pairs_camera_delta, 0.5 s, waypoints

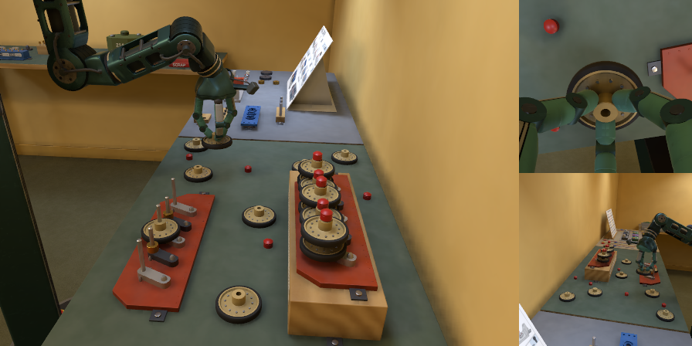R -104 -97 988, -1 89 46, -71 31 -63, 15, tips 0 -16 152, 13 8 152, -14 8 152. Base. Camera 500, 2 -89 -46

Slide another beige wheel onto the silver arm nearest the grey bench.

position x=-81 y=+76 z=-131 rotation rx=-0.3 ry=-4.9 rz=-2.5 grip=-15 thumb thumb_x=+0 thumb_y=+11 thumb_z=-5 index index_x=-15 index_y=-9 index_z=-9 middle middle_x=+16 middle_y=-9 middle_z=-9
